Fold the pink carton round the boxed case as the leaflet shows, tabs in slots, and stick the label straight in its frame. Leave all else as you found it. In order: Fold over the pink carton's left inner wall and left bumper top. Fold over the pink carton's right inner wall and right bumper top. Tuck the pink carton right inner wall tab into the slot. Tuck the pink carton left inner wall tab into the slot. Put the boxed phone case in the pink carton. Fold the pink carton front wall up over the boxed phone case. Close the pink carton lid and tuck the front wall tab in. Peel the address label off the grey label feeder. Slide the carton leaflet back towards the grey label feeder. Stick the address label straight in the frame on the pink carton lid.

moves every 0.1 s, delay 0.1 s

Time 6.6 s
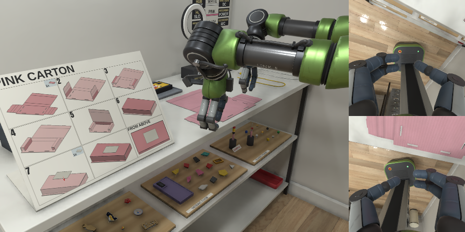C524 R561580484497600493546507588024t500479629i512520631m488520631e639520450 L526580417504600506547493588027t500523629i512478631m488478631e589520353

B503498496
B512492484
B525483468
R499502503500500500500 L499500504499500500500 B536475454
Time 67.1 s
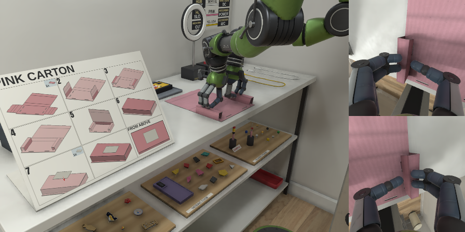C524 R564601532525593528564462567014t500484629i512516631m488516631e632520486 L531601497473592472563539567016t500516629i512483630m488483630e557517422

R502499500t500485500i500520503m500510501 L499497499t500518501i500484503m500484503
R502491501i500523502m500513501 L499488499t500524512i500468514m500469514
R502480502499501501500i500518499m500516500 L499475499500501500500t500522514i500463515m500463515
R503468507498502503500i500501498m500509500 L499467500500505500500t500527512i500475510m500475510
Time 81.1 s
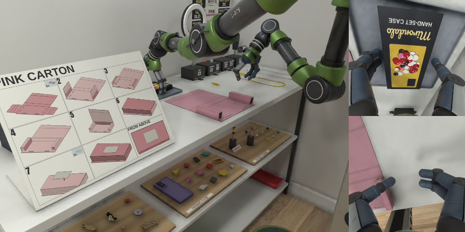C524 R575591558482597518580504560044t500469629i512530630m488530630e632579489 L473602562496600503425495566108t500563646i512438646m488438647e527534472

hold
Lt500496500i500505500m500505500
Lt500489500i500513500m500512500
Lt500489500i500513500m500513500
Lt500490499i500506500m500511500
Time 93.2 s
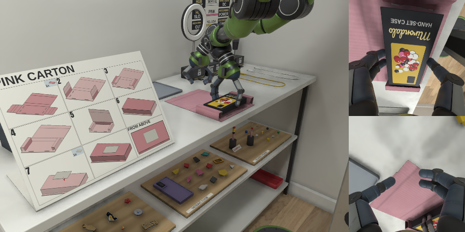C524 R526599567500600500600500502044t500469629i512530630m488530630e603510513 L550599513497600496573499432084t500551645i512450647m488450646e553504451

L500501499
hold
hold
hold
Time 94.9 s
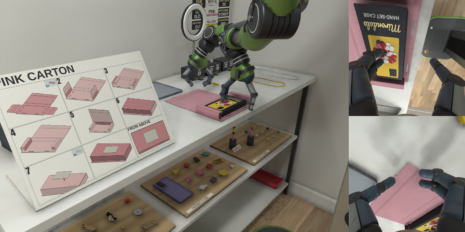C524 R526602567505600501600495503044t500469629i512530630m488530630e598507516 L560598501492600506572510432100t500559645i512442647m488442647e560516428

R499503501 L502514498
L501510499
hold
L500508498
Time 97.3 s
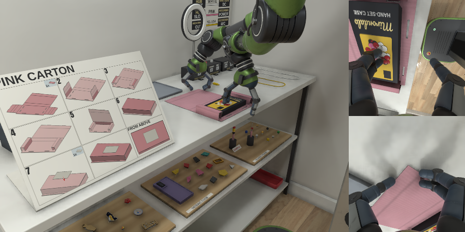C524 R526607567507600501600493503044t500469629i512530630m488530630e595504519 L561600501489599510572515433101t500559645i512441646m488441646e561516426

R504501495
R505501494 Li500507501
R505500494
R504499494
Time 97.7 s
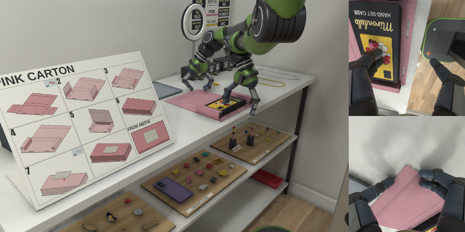C524 R527607567506600501600494502046t500467630i512530630m488530630e597506518 L561600501489599510572515433100t500559645i512442647m488442647e561516426

R504497494499499500500
R503493495499499501500t500504499
R503490495
R504488495500499502500t500505499
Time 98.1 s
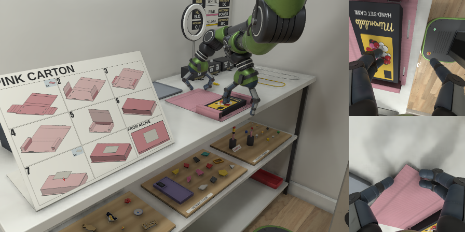C524 R527605567505600501600495502047t500466630i512530630m488530630e599507516 L561600501489599510572515433100t500559645i512442647m488442647e561516425

R503489495t500506498 Li500505501
hold
R503497496t500506498
R503500496499499500500
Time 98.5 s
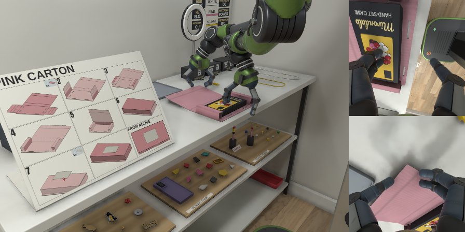C524 R527602566504600501600496502046t500467630i512530630m488530630e601509514 L561600501489599510572515433099t500559645i512443647m488442647e561516426

Rt500506499
hold
R503500496 Li500504501m500505501
R505492494499499501500
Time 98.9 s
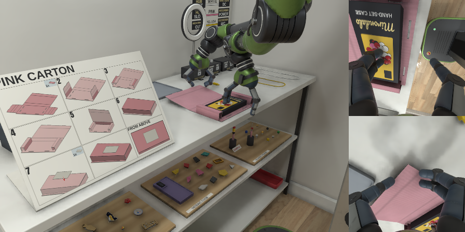C524 R527602566503600501600497502045t500469630i512530630m488530630e602509514 L561600501489599510572515433099t500559645i512443646m488443647e561516425

R507483491499499503500t500505498 Lm500504501
R511473488t500505498 Li500503501
R513468485 Li500502502
R516466482
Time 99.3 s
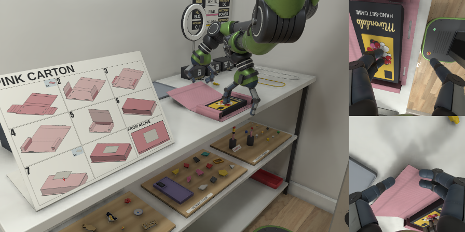C524 R529596565500600501600500502045t500469630i512530630m488530630e606512510 L561600501489599510572515433098t500559645i512444646m488443646e561517425

R519467479 Li500501502m500503502
R522469477
R524472475 Lm500503501
R527476473 Li500501501
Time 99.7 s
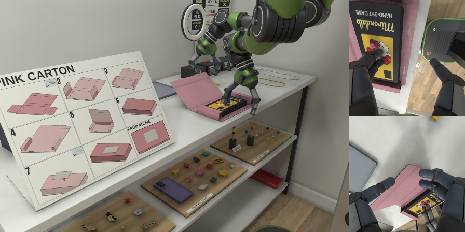C524 R534582560499600501600501502044t500469629i512530630m488530630e616517501 L561600501489599510572515433099t500559645i512443647m488443647e561516425

R528480471 Lm500503501
R530484470t500505500
R532488469 Lm500502501
R533492469 Li500501500
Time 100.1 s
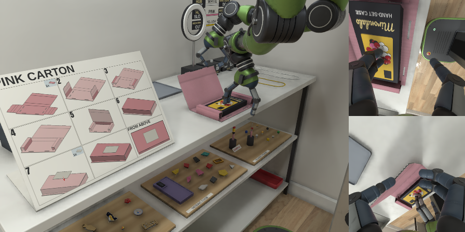C524 R542574551499600501600501502043t500470628i512530630m488530630e625519493 L561600501490599510572515432099t500559645i512443647m488442647e561516426

R533496469500498498500t500504501
R532502472500496498500 Li500501500m500503500
R530508475500493498500
R528514478499493497500t500502502 Li500501501
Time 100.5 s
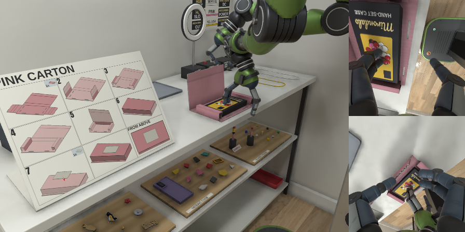C524 R551572542498600501600502506042t500471628i512530630m488530630e634520485 L561600501490599510572515432100t500559645i512442646m488441646e561516426

R526519480499494497500
R523523483499496497500t500501503
R520525487t500499504 Li500502501
R515524493t500497505 Li500503501
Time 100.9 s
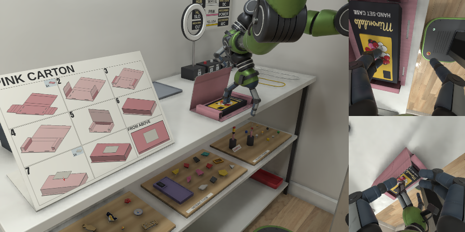C524 R559574536497600501599502512040t500473628i512530630m488530630e640519479 L561600501490599510572514432102t500559645i512440646m488440646e561516426

Rt500496504 Lm500505502
R501503500500500498500 Lm500506502
R500500499t500498501 Li500503502
hold
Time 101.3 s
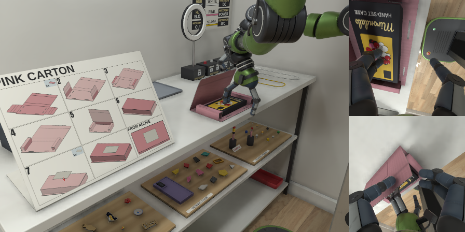C524 R560579535500600500599500512044t500469632i512530630m488530630e641519478 L561600501489599510572515432100t500559645i512442646m488442646e561517426

Rt500499500
Rt500499499
hold
R500501500t500500498
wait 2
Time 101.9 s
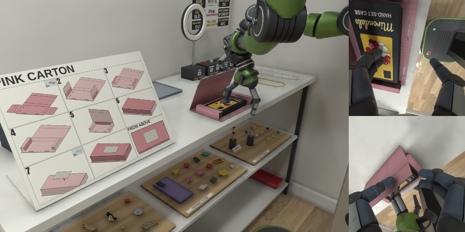C524 R560579535500600500599500512045t500468630i512530630m488530630e641519478 L561600501490599510572515432100t500559645i512442647m488441647e561516426

Rt500501499 Li500503501
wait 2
Ri500495500m500495500 Lm500506501
hold
Ri500495500m500495500
Ri500495500m500495500
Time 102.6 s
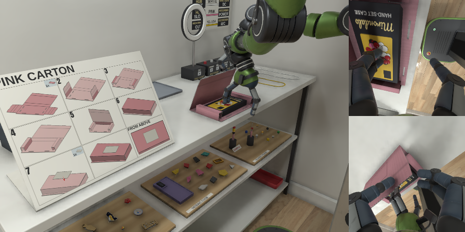C524 R560579535500600500599500512041t500468629i512526630m488526630e641519478 L561600501490599510572515432100t500559645i512442647m488442647e561516426

Ri500495500m500495500
Ri500495500m500495500
Ri500495500m500495500
Ri500495500m500495500
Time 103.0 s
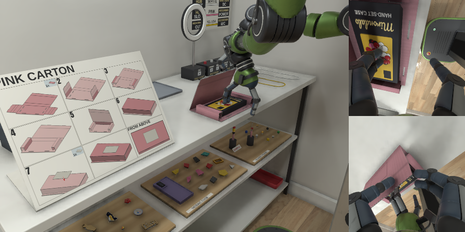C524 R560579535500600500599500512035t500468629i512520630m488520630e641519478 L561600501490599510572515432100t500559645i512442647m488442647e561516426

Ri500495500m500495500
Ri500495500m500495500
Ri500495500m500495500
Ri500495500m500495500
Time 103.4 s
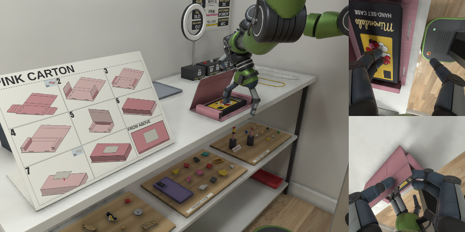C524 R560579535500600500599500512029t500468629i512514630m488514630e641519478 L561600501490599510572515432100t500559645i512442647m488442646e561516426

Ri500495500m500495500
Ri500495500m500495500
Ri500501500m500495500 Li500504501
Rm500495500
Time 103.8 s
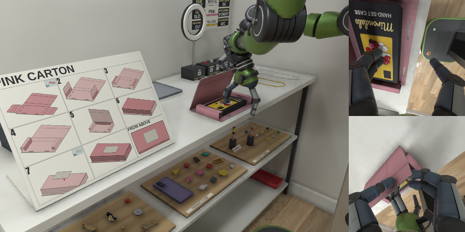C524 R560579535500600500599500512025t500468629i512511631m488509630e641519478 L561600501490599510572515432100t500559645i512442647m488442646e561516426

Rm500495500 Lm500507502
Rt500504499i500496498m500499499
Rt500507497i500493497m500499497
Rm500500498
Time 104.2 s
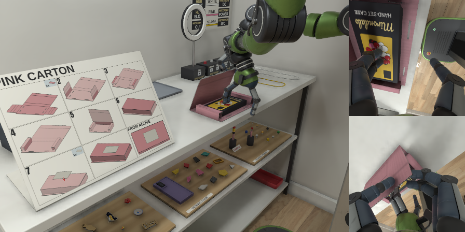C524 R560579535500600500599500512022t500469629i512512631m488505630e641519478 L561600501489599510572515432100t500559645i512442647m488442647e561516426

Rt500507498m500499499
Rt500507498i500493497m500498499
Rt500507498 Lm500507501
Rt500508497i500492496m500498499
hold
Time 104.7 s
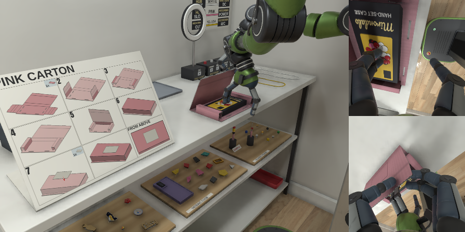C524 R560579535500600500599500511019t500471628i512511631m488503627e641519478 L561600501489599510572515432100t500559645i512442646m488442646e561516426

Rt500509497i500490495m500497499
R500498499
R500493499500498500500m500498500
R503487497500497500500
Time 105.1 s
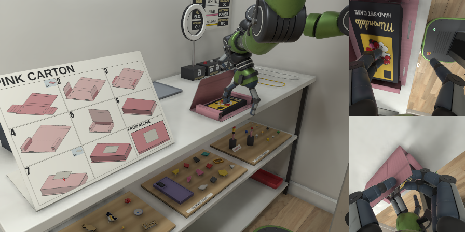C524 R560579535500600500599500511016t500472628i512510631m488501627e641519478 L561600501490599510572515432100t500559645i512442646m488442646e561516426

R506482494500496500500 Lm500507502
R511481489500495500500
R516483485500494500500
R519487481500494500500i500488492
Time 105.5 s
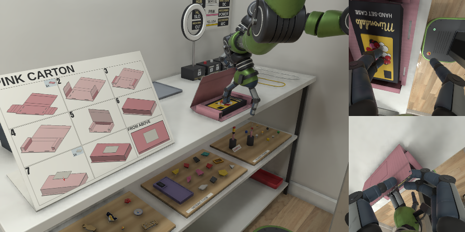C524 R563574533500600500599500514016t500472628i512511633m488500627e643519476 L561600502489599510572515432099t500559645i512443647m488443647e561516426

R521491480501495500500
R521495479501495499500
R520498481500495499500 Li500502501
R516499484500495499500
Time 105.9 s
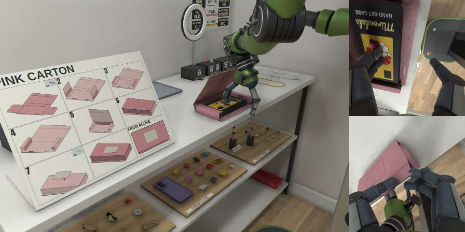C524 R569573527500600501599500516018t500471628i512511634m488500627e649518470 L561600502489599510572515432099t500559645i512443647m488442647e561516426

Lm500506502
Rt500509498i500487489
hold
Li500501501m500504501
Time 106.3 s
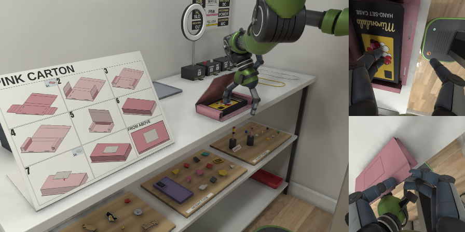C524 R571573525499600500599501516018t500471629i512512635m488500627e651517468 L561600502489599510572515432099t500559645i512443647m488443647e561516426

hold
Rt500506498i500490492 L499507496t500496500i500505500m500506500
R502497498t500502499i500496497 L499504496t500488500i500512500m500512500
R503497499t500499500i500501500m500501500 L500499496t500488500m500512500
R503498500501495499500t500498500i500503500m500502500 L503494492498500499500t500497501i500504501m500504501
R503500502501494499500t500496502i500504499m500504500 L507490486500500501500t500489500i500512501m500512501
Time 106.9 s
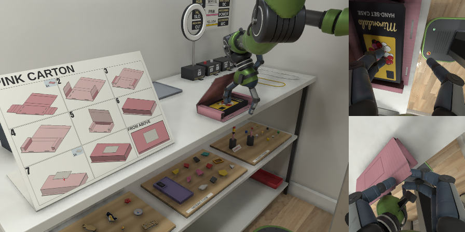C524 R572573525500600500598500518020t500470629i512513635m488501627e651517468 L561600501490599510572514432082t500548646i512449646m488450646e561517425

R503505505501492500500t500496504i500504499m500505500 L514490477505500505500t500479497i500518499m500518499
R504510509500488500500t500494507i500512497m500516502 L520492469508500509500t500472495i500523498m500522498
R505515511500484500500t500496504i500511497m500517503 L524495462511500511500t500506500i500498500m500497500
R505517513500482500500t500500499i500508497m500517503 L525496461512500512500t500515502
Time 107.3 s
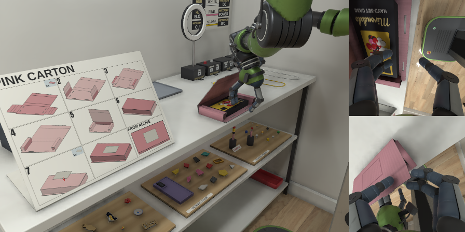C524 R573575528500600500596500528035t500464634i512521633m488511628e648518469 L566597494484598514571522433041t500527643i512468646m488469646e563519411

R504519513500481500500t500504495i500503499 L522495464511500510500
R503521513500480500500t500505495i500500499m500506501 L518493471509500508500
R501524511500480500500 L511490481504500504500
R498528509500480500500 L506487490500500500500
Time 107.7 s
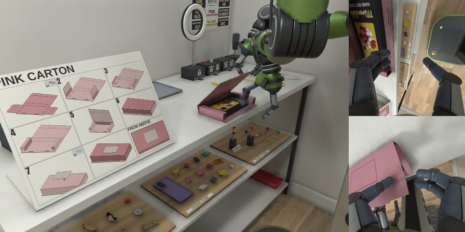C524 R574581532500600501588500548040t500468630i512526631m488524630e643519474 L572595484473593525567537436071t500544646i512457647m488457647e562520397

R495531506500480500500 L502485497498500497500
R494533505500481500500 L499485500497500496500
R494531503500483500500t500500501 L495486504496500496500
R495527502500487500500 L490488509495500495500
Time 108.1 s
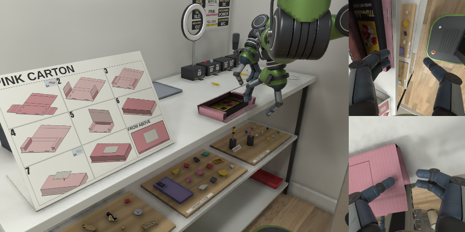C524 R573591534500600500575500566039t500469629i512525631m488524630e638520480 L573591482475594524568534436071t500545646i512457647m488456647e562520396

R497519500500492500500 L479493520493500493500
R499512499 L467499532492500492500
L458503541491500491500
R500503500 L455504544491500491500
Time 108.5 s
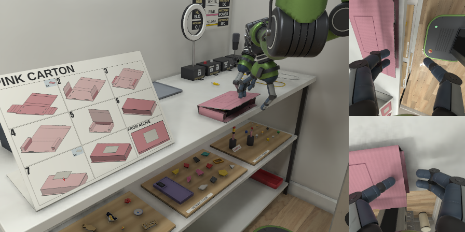C524 R572597535500600500569500573038t500469630i512525631m488524630e636520482 L566589489483597517570524433071t500545646i512457647m488456647e562520409

L460504538492500492500
Rt500499500 L469502529494500494500
L480501517496500497500
L490500508
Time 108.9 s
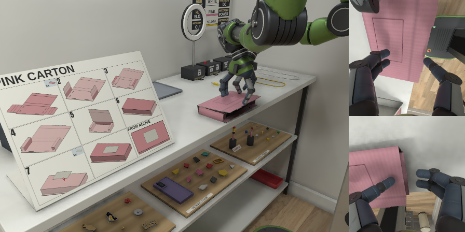C524 R572598535500600500569500573039t500469630i512525631m488524630e636520482 L554590500491599509572512432071t500545646i512457647m488456647e559517423

hold
hold
hold
hold
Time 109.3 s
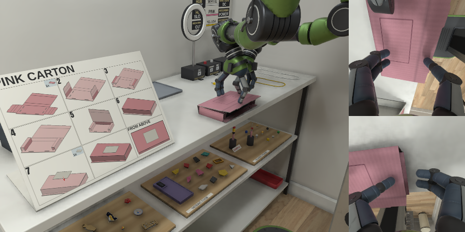C524 R572598535500600500569500573039t500469629i512525631m488524630e636520482 L552591503492599507572510432071t500545646i512457647m488456647e558516427

Rt500494505i500505500m500506500 L500502499500499500500
R500499499t500492506 L500504498
R500495499t500492506 L500507496500498499500
R499490499 L501509496
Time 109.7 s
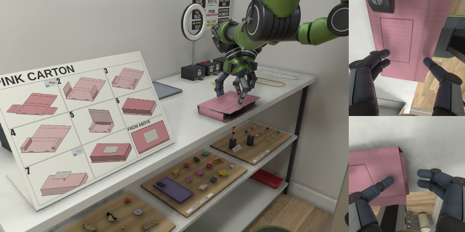C524 R572598535500600500569500573048t500464634i512529631m488529631e636520482 L552591503492599507573510432071t500545646i512457647m488456647e558516427

R493486500499498500500 L501510496501498500500
R483485502497497500500t500500499 L501510497
R465489506494493500500t500505495 L500510498502499501500
R449496508491490500500t500508494 L500510498503500503500t500501500
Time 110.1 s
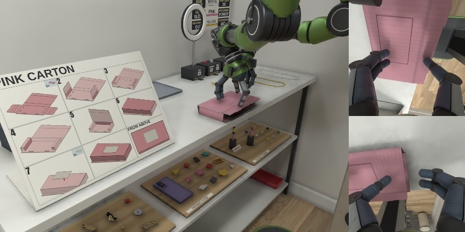C524 R568594535500600498567502574052t500461635i512530631m488530631e633520486 L552594502492599507574511434071t500544645i512457647m488456647e558516427

R438501509489489500500t500507495 L500511498504500504500
R435504505488489501500 L500511498505500505500
R439508490491492501500 L500510498504500505500
R446513474495495501500 L500509498t500501501
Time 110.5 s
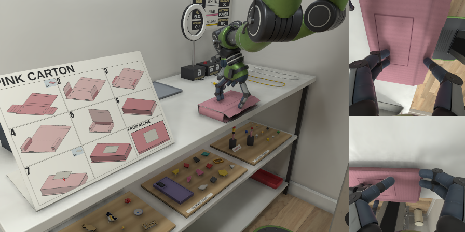C524 R549595537501599486558511581045t500468630i512530631m488530631e616516502 L552596502490599510574514434071t500545645i512457647m488456647e559516425

R454517463 Lt500501501
R462519461
R476518470
R488516481
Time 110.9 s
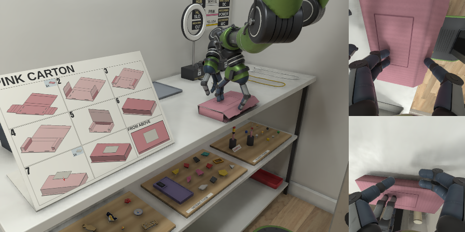C524 R534600526501599484555513582045t500469629i512530631m488530631e607514503 L552596502488599511573516434073t500546645i512456647m488456647e559517425

R497512491
Lt500500502
R500503499 Lt500499502
hold
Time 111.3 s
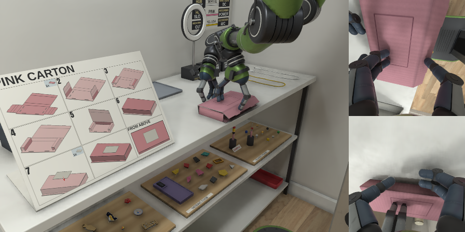C524 R533604523501599484555513582045t500469629i512530631m488530631e607514503 L552596502488599511573516434073t500547645i512456647m488456647e559517425

Li500499499
Lt500498501
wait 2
Li500500501
hold
R501499499 Lt500497500
Lt500499500i500501500m500501500
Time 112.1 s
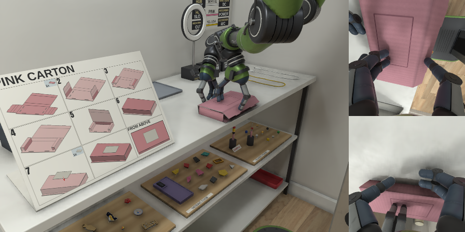C524 R533604523501599484555513582045t500469629i512530631m488530631e606514503 L552596502489599511573516434073t500546646i512455647m488456647e559517425

Lt500496500i500504500m500503500
Lt500494500i500505500m500505500
Lm500504500
Lt500495500i500503500m500502500
